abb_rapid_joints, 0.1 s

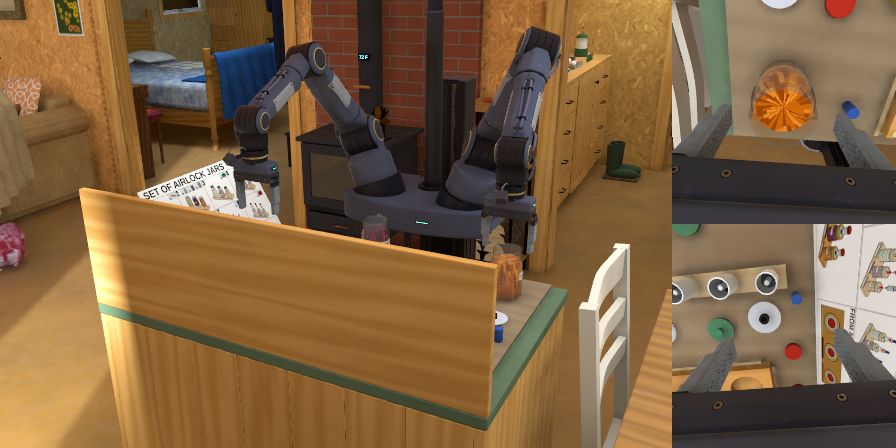R joints -12 42 -13 69 -12 70 6, 577 -213 206, 0 0 -100, 0 -100 0, 94. L joints 27 17 4 108 -26 50 -6, 389 381 142, 0 0 -100, 0 -100 0, 98. Torso joints 589. Base. Camera 1903 857 783, -79 -50 -35, -52 85 -3
T_ROB_R: MoveAbsJ [-11.7,41.8,-12.9,69.2,-12.0,70.5,6.1], vmax, fine, tool0;
T_ROB_R: g_MoveTo 94.4;
T_ROB_L: MoveAbsJ [26.7,17.3,4.4,108.0,-26.1,49.7,-6.4], vmax, fine, tool0;
T_ROB_L: g_MoveTo 98.0;
Set_torso [588.8];
Set_base [0.0,0.0,0.0];

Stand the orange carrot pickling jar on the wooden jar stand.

T_ROB_L: MoveAbsJ [27.4,21.9,2.7,110.0,-28.6,43.0,-4.7], vmax, fine, tool0;
Set_base [0.2,0.1,0.0];
